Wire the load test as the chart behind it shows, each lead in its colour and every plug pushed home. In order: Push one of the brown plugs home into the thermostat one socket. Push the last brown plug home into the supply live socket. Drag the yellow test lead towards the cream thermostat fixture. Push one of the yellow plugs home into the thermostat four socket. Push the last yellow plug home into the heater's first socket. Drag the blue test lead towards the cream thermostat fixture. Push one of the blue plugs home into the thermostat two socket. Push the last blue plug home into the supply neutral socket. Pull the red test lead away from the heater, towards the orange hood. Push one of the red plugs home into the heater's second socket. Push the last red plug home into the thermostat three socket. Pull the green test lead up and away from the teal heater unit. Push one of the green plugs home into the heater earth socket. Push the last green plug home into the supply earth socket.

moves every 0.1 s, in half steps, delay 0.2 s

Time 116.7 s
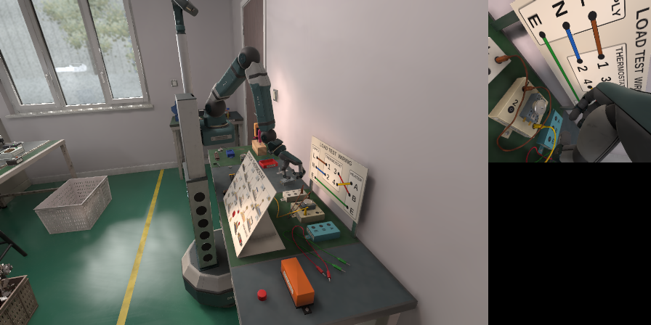C523 R549626487496586448599498490012t518528606i517566608m506543574e504496528

R434528595523498517500
R445548581524498523500
R456566566522498524500
R469576550513496513500
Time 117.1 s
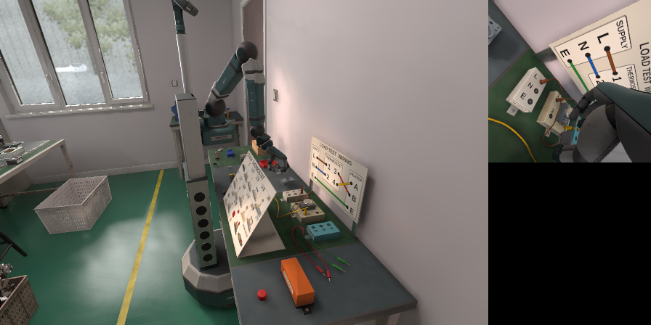C523 R534630508490591460599507491012t518528606i517566608m506543574e502490534

R475578541502496501500
R479578534495496489500
R481574531490498482500
R485558524489498480500
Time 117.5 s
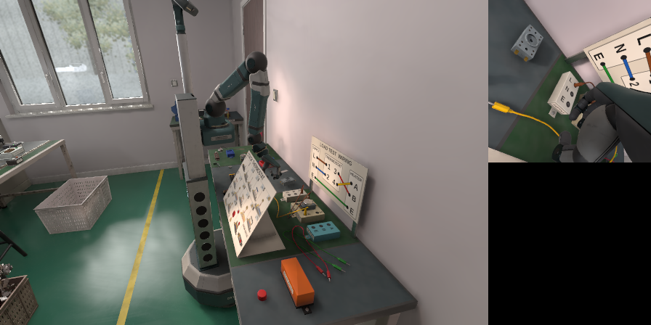C523 R527646518485592465599514495012t518528606i517566608m506543574e512501531

R490538517490498482500
hold
R499504502
R500500500500500498500
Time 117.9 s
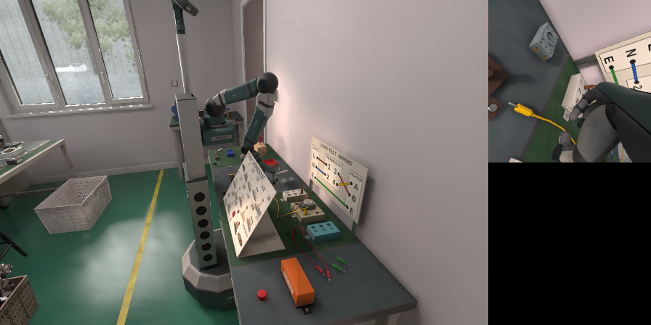C523 R525657523497591458600501495012t518528606i517566608m506543574e524523525

hold
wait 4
R502502500
hold
R500500500
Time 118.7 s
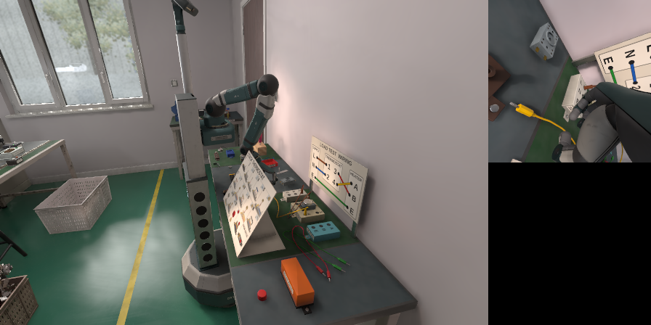C523 R525657523498591458600500495012t518528606i517566608m506543574e525525525

hold
hold
R499514513500496500500
R500528525500492500500
R499538533500490500500
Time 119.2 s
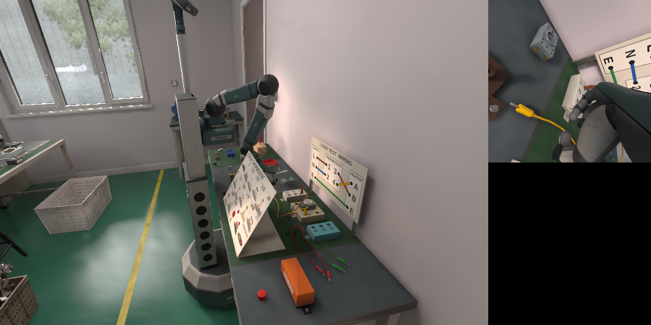C523 R525657523498591458600500496012t518528606i517566608m506543574e525525525

R498542533500490500500
R498540525500492500500
R500534516500494500500
R500528510
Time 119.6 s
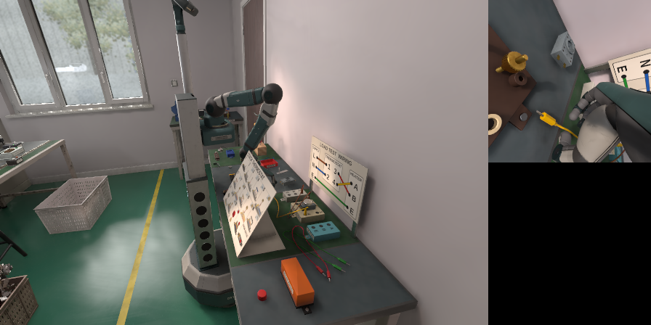C523 R525665529501591458600500503012t518528606i517566608m506543574e530535528

R501522506
R500514502
hold
hold
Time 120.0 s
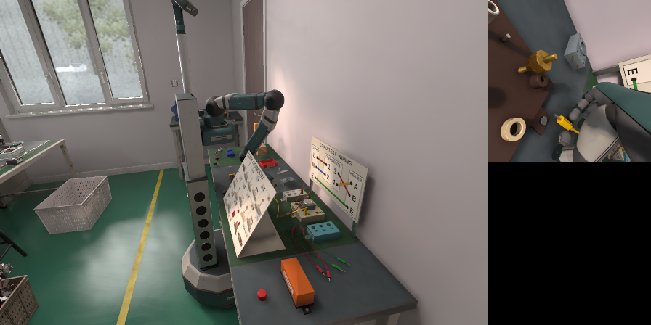C523 R525671531502591458600500505012t518528606i517566607m506543574e532543530

Rt500505500i500496501
hold
hold
Ri501495500
Rt500502500
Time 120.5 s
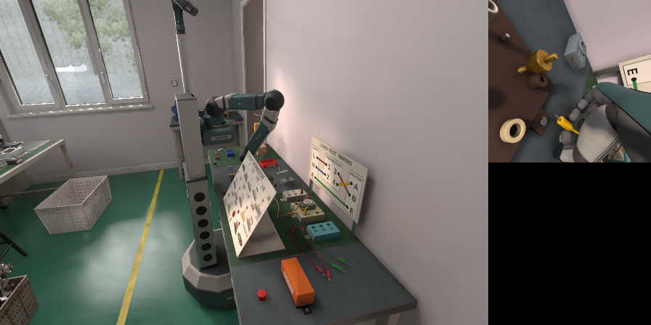C523 R525671531502591458600500504008t518531606i518564608m506543574e532543530

Rt500498500i501495500
Rt500496500i500495500
hold
Ri500496500
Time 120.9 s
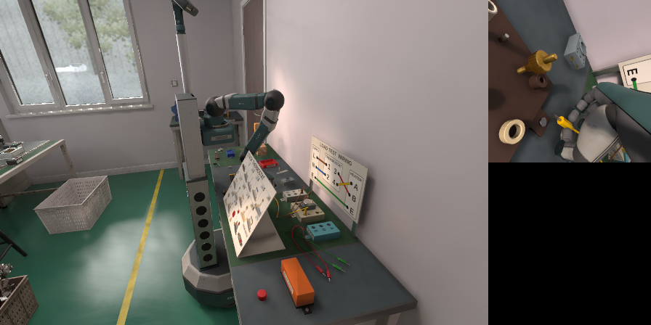C523 R525671531502591458600500504004t517533606i518561607m506543574e532543530

Ri500496500
Ri500496500
Ri500496501
Ri500496501
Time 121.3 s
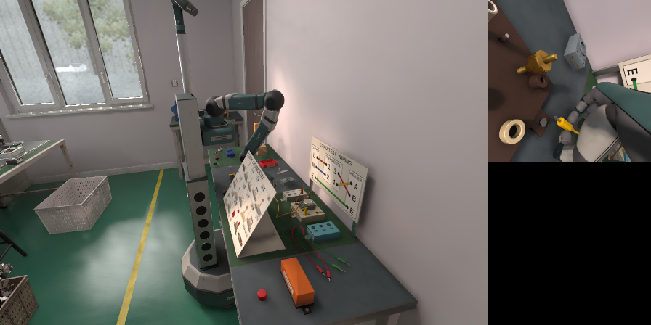C523 R525671531502591458600500505007t517529606i518559607m506543574e532543530

Ri500496500
Ri500498500
R496504501t500502499i500498499
Rt501505499i501497499m500500497
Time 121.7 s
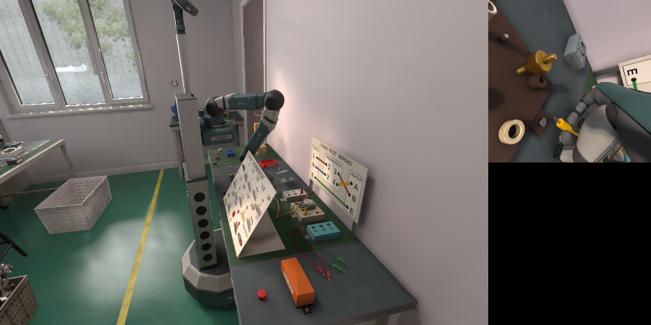C523 R525671531502591458600500505005t517529606i519556608m506543574e532543530

hold
Ri500496499m500500497
Rt500502499i501495498m500500497
Rt499502499m500500497
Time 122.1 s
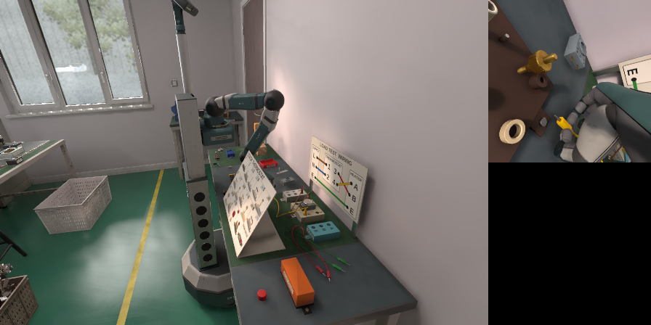C523 R525671531502591458600500505002t518532606i519555607m506543572e532543530

Rm500500497
Rm500500497
hold
Rm500500497
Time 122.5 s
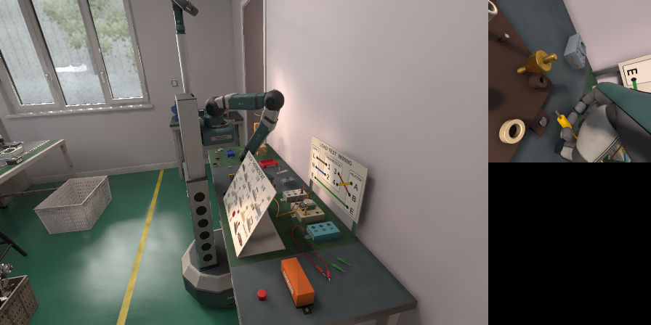C523 R525671531502591458600500505001t518534605i519555608m506543568e532543530

hold
hold
Rm500501498
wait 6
R500504500506506501500
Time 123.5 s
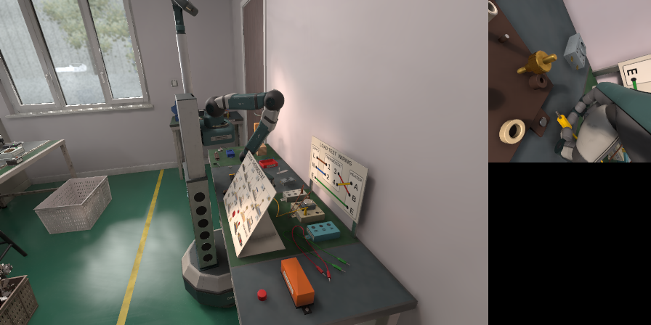C523 R525671531502591458600500504001t518534605i519555608m506544563e532543530

R504504499514516499500
R510504498522526497500
R514502497528534496500
R515502494532540497500
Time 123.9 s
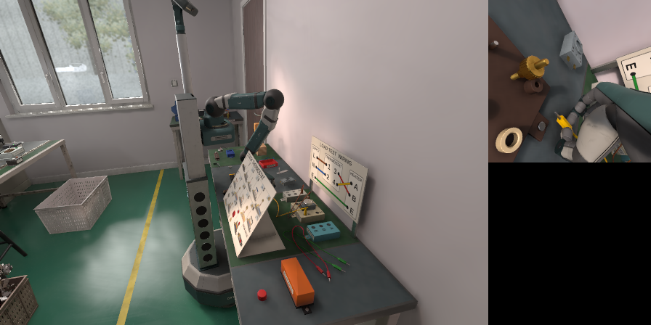C523 R525671532500593465600499497001t518534606i519555607m506544563e532542530

R517502494534544494500
R518502496533544490500
R518502496532544488500t499501500i500494497m500501499
R518502496529546485500
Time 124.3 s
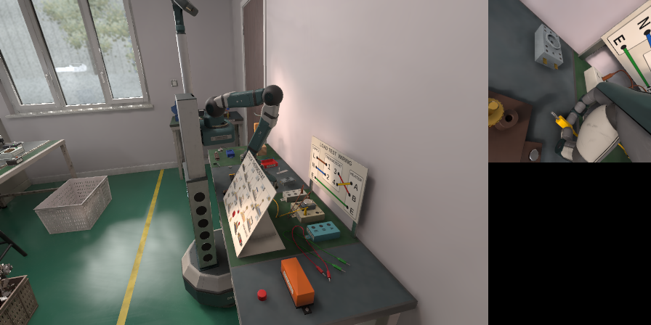C523 R528671532497599488595498468001t518534605i519555608m506544563e531537529

R516502496528546481500
R516502498528544479500
R516502498528544477500
R516504498527542475500
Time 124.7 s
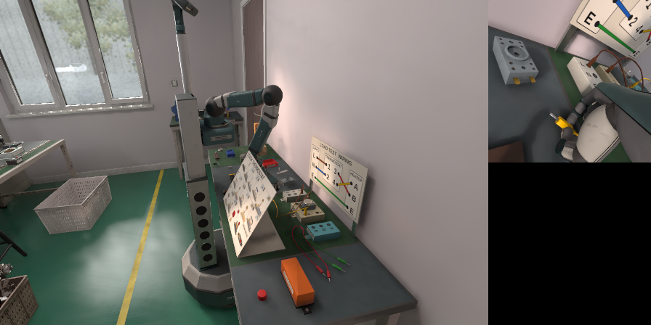C523 R532671532509599509579498438001t518534605i519555608m506545562e530537527

R514504497524540472500
R512504497523540466500
R512504499522538464500
R510504500522534460500
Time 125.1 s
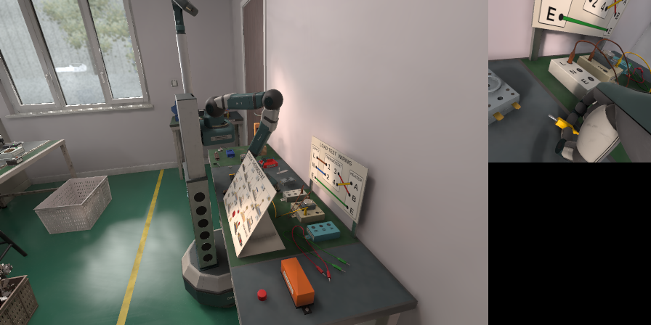C523 R536671532532592521556499417001t518534606i519554608m506545562e531542527

R506504501519532459500
R504504501519528457500
R502504500517522457500
R500504500511516467500
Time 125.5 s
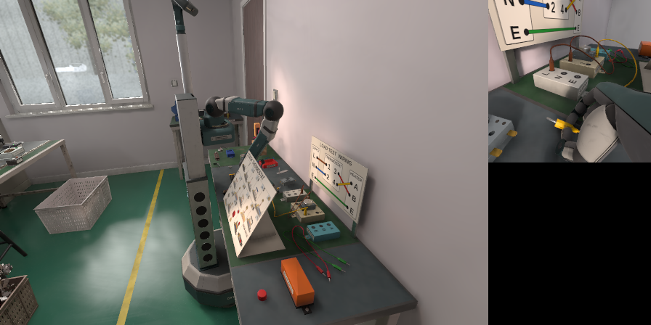C523 R539671532559578522537499407001t517534606i519554607m506545562e531555526

R500504500507510478500
R500504500505506486500
hold
hold
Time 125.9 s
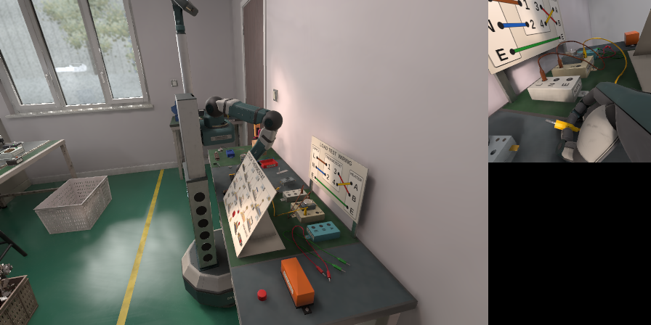C523 R540671532579559520524500403001t517533606i519554607m506545562e531567527

Rt501503498i501495498
hold
hold
hold
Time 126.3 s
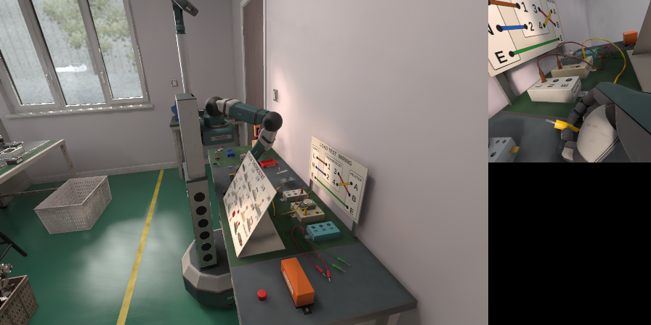C523 R540671532579558519524500403001t517534606i519554607m506545562e530568527

hold
hold
hold
hold
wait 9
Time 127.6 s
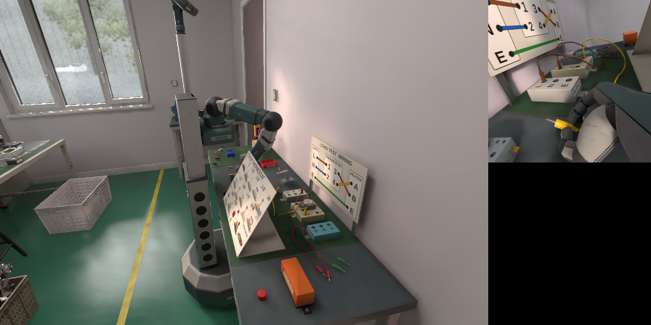C523 R540671532579558519524500403001t518534606i519555607m506545562e530568527

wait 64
R500502502
R504486501t500506497i501492497m501500501
R510466500500498500500t501510495i502489494
R520440489492494508500i502488494
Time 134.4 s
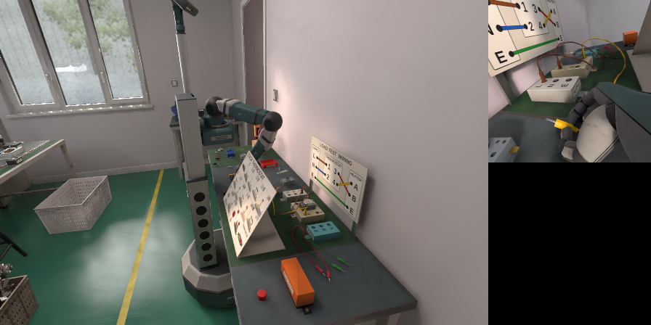C523 R540671532579558519524500403001t518534606i519555608m506545562e530568527

R531424474483490516500t501506497i502492496
R546414452470484530500t500504498i500494497
R558412433461474542500
R564412421456468547500
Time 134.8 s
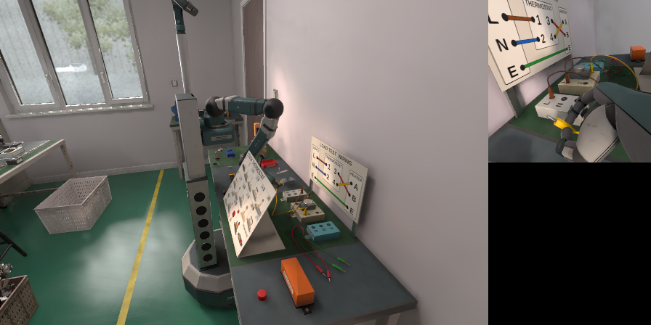C523 R545657528573566518529494405000t518534606i521554609m507545563e531552526

R565414419456464547500
R567420410455462545500t501505497i502492495
R566430403455460543500t501507496i502491494
R560446396454462540500t501508496i502490494
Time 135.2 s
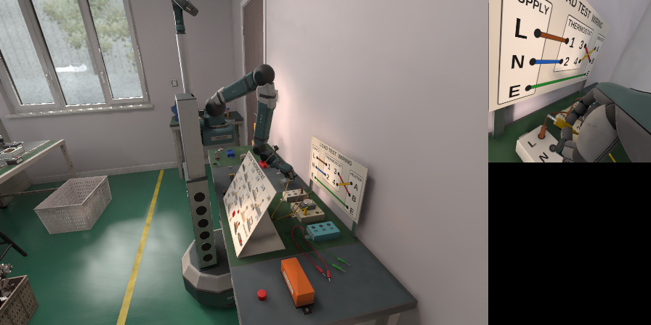C523 R557640511542590506556479420000t518534606i519554609m507545563e520515527

R555460391453462536500i502489493
R544478389453468529500t500510495
R534492391456472525500
R528502393457476520500
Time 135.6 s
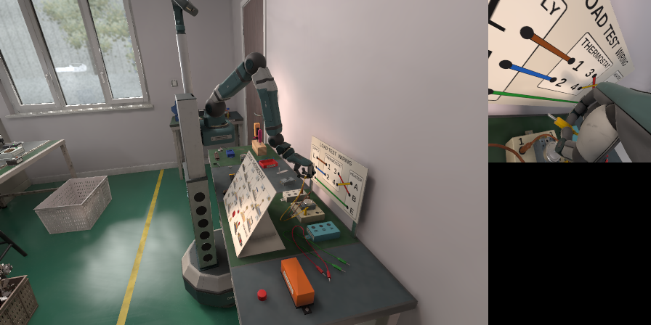C523 R569629487517597481581475447000t518534606i519554609m507545563e511502528

R525504398459478518500i503488492
R524508400459478520500
R526508400457478520500
R527512403457478520500
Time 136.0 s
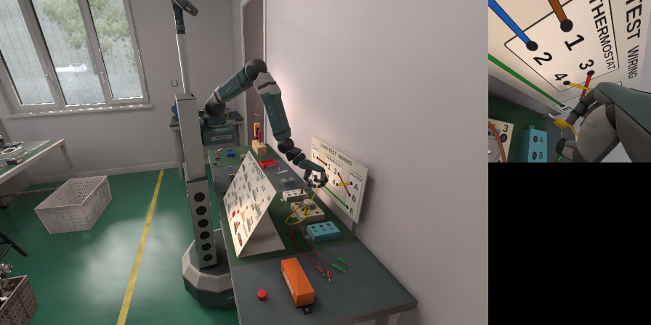C523 R575629464508589455593477470000t518534606i519554609m507545563e511508521

R524516410459480520500
R521532433465482518500
R518548461473484515500
R513554487481490508500
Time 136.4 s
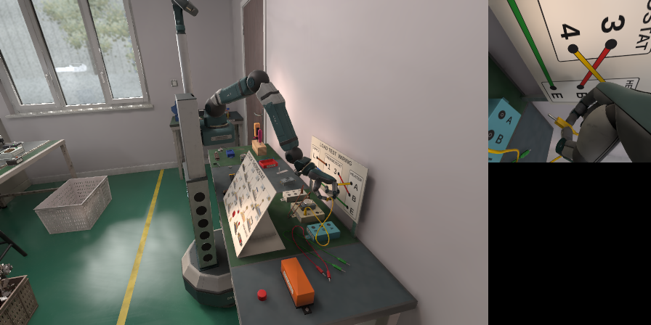C523 R580631443504573432599486491000t518534606i519554609m507545563e513520514

R509552502488492503500
R507548511492494502500t500508496i502490493
R505546513494496501500t500504498i502493496m500500499
R505542511496496501500t500503498i501494496
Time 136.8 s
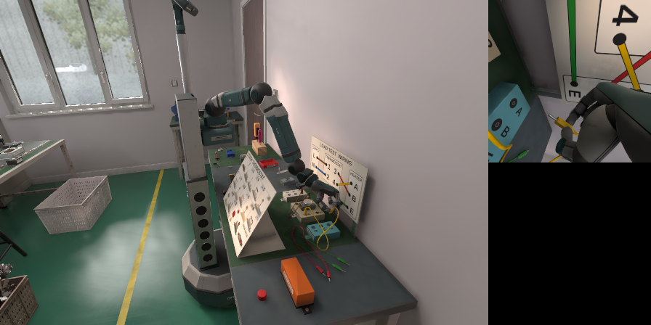C523 R583642440505564423600492500000t518534606i519554609m507545563e516532511

R504536509496496501500
R504520507
hold
hold
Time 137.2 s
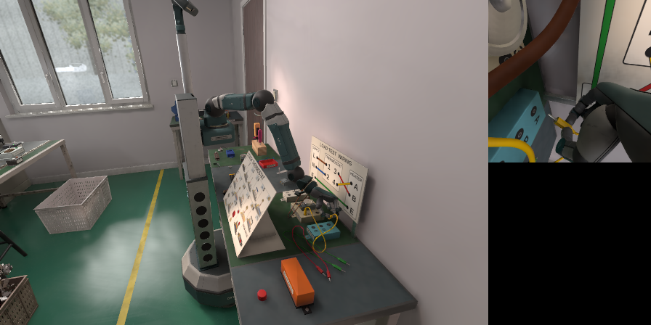C523 R584650441507562422600493503000t518534606i519554609m507545562e518540510

hold
R503512495497498503500
R504522493491496504500
R503518495493496504500
hold
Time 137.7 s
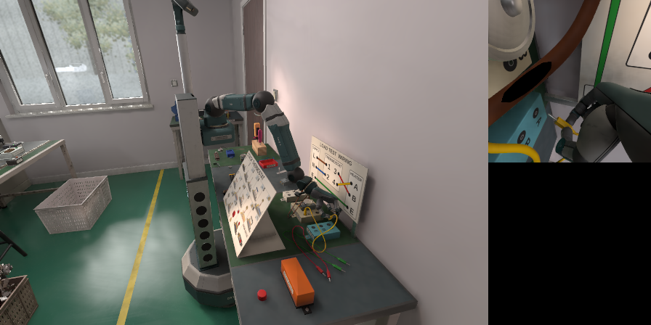C523 R584650442507561421600493503000t518534606i519554609m507545562e519542510

hold
hold
hold
hold
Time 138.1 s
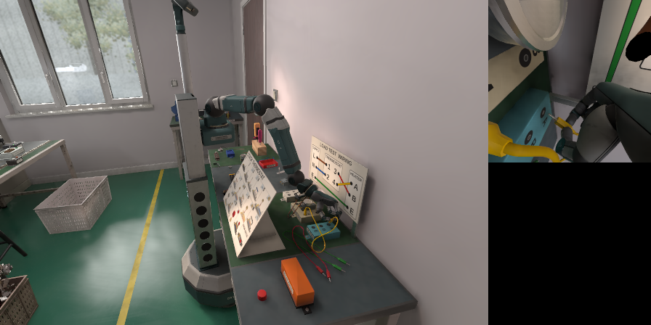C523 R585653441507558419600495506000t518534606i519554609m507545562e519545510

R500506500
R502510500
R502510500
R500506500
R499504502
R500506502
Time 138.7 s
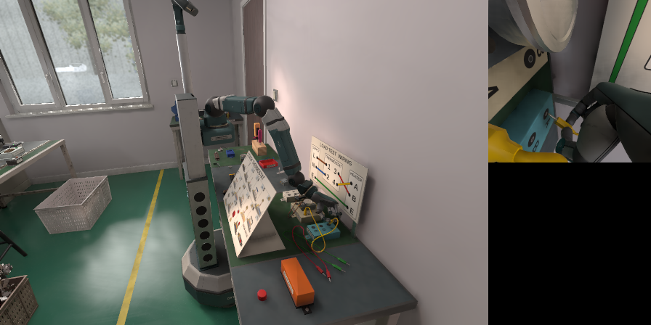C523 R585655440507558419600495506000t518534606i519554609m507545562e519546510

R500506502
R500506500
hold
Rt499503498i501492495m500500501
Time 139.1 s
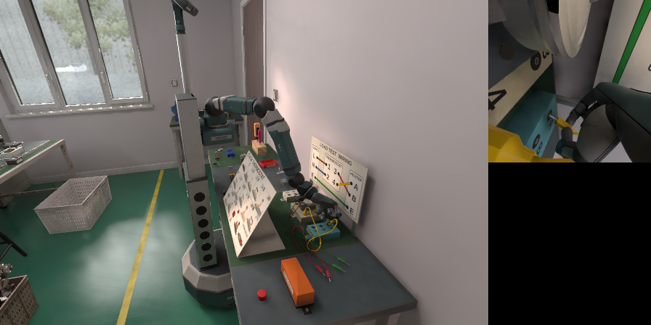C523 R585656441507558419600495506000t518534606i519554609m507545562e519547510

Rt500504498i502491494
Rt500505497i502490493
R499502502t500507497i502489493
R499500504500500498500t501508496i502488492
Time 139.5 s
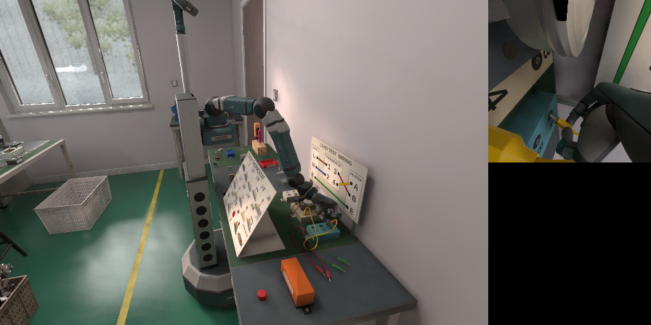C523 R585656441507558419600495506000t517534606i519554609m507545563e519548510

R497500507t500509496
R496500509
R498498509498498500500t501509495
R500498508t501508496
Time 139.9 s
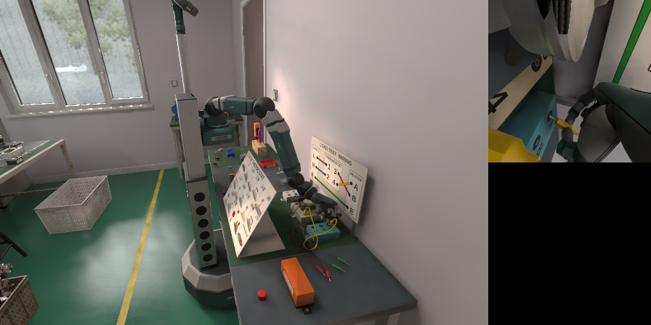C523 R585656441508558419600494506000t517534606i519554608m507545563e519548510

R500498508t502509495
R500500508
R500500508
R498500511500500500500
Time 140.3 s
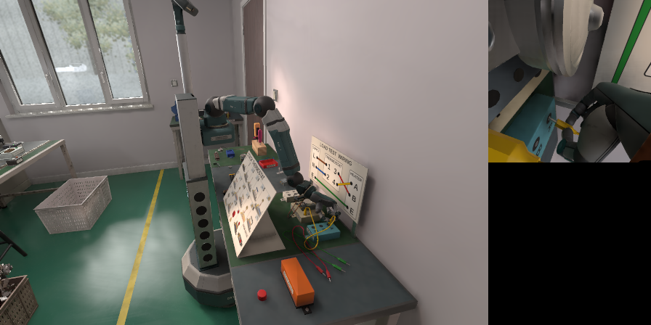C523 R585655443509557419600495507000t516534607i519554608m507545563e519546510

R500500510502500500500
R499504506506502501500
R500506502513504501500
R500506500518508500500
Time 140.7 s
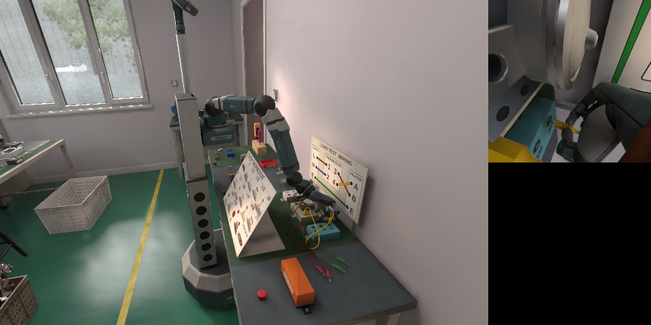C523 R584655444509558419600495507000t517534607i519554608m507545563e520546511

R502506500523510501500
R502506500523510501500
R501506498518510500500
R500504498512506499500
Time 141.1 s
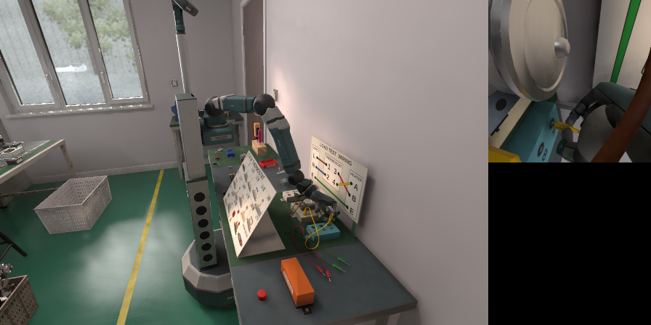C523 R584657445505567426600494502001t517534607i519554609m507545563e519544511

R500504500
hold
hold
hold
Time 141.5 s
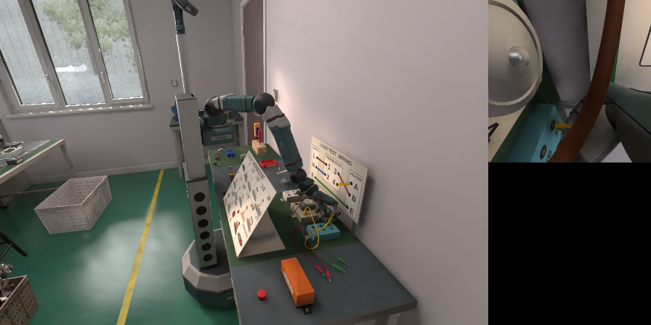C523 R584657445502573432600494497001t517534607i519554609m507545563e519543511

R500510500t502514492i503485489
R500514500i504484488
R498518499
R497518497t503515491
R497520497
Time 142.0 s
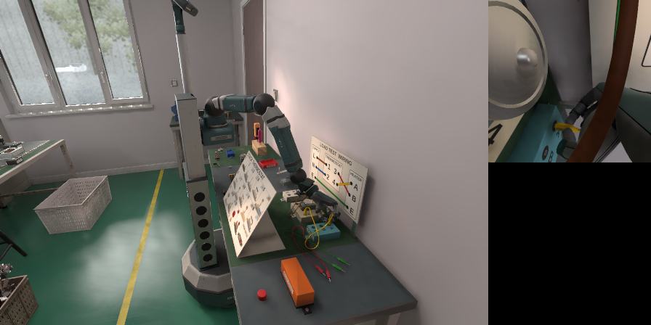C523 R584658445502573432600494497001t516534607i519554609m507545563e519544510

R499520494
R499522494502502501500i503484490
R501522494
R503522495500500502500
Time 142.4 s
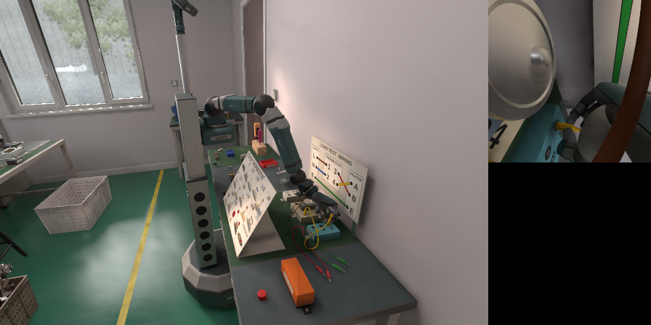C523 R584659445502573432600494496001t516534606i519555608m507545563e519545510

R503522497
R501522498
R500522498
hold
R499522496
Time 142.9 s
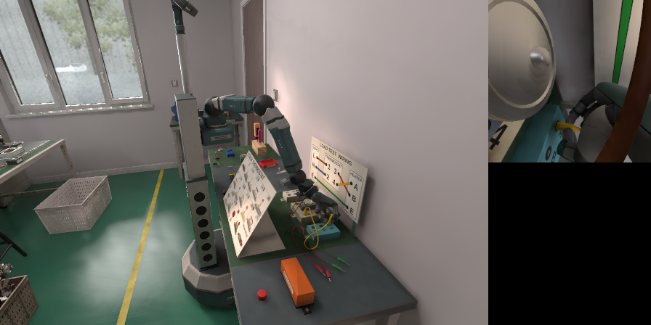C523 R584659445502573432600494496001t516534606i519555608m507545563e519546510

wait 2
R499514496
R501506498
R501500498
R502494500
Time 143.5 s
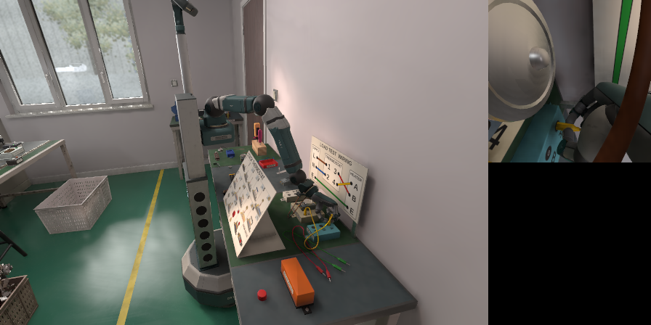C523 R584659445502574432600494496001t516534606i519555608m507545563e519545510

R502494500500500500500t503516491i503483489
Rt503515492i503484490
hold
Rt503517490i504483488
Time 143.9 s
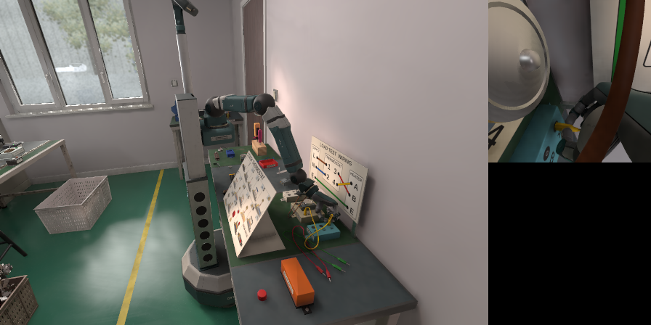C523 R584658445502574433600495497001t517534607i519554609m507545563e519544511

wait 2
Rt502512493i503490492m500500502
Rt501502497i500502497m499499507
Rt500495500i499511498m499499506
Rt500493501i499513499m499499508
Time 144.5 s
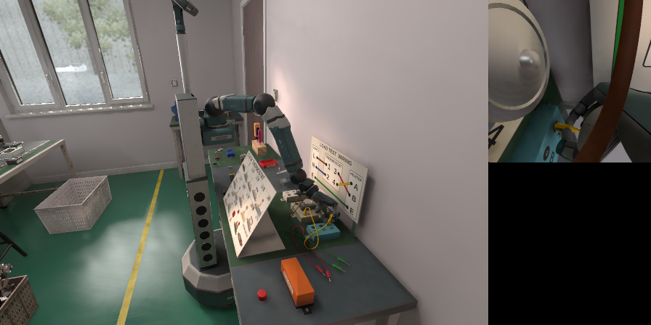C523 R584658445502574432600495497001t517534607i519554609m507545563e519544511

Rt500492502i499512500m500500506
Rt500497500i499505501m500500507
Rt500500499i499500500
Rm500501504
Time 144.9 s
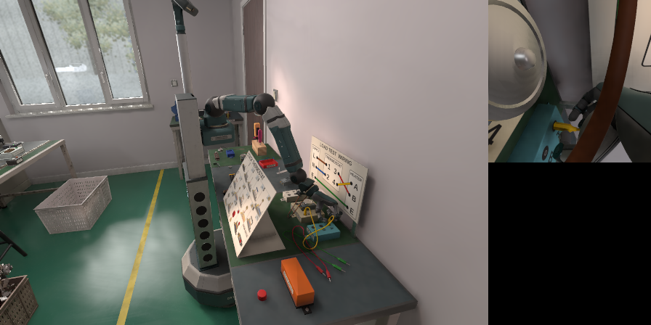C523 R584658445502574432600494497010t517529607i518564607m506543570e519544510

Ri500499500m500501503
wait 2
R498482500t500501499i500498499m500501500
R496462501t500506497i501493497m500500498
R495440503t500502499i500497499m500500499
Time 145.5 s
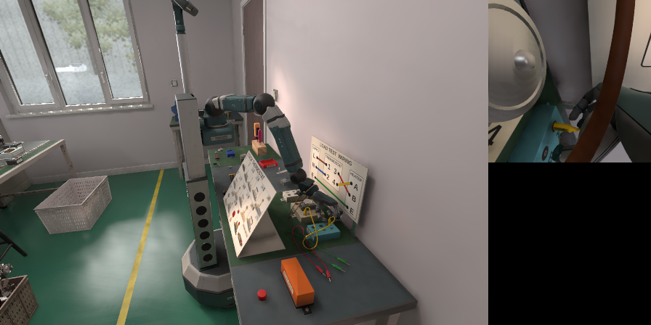C523 R584658445502574432600494497012t517528607i517567608m506543575e519544511

R490428509t500508498i501493498m500500497
R488422519t500500501i500500501m500501500
R487426532502498500500t501505499i501494499m500500498
R482446564506498501500t500496502i499503502m500500502
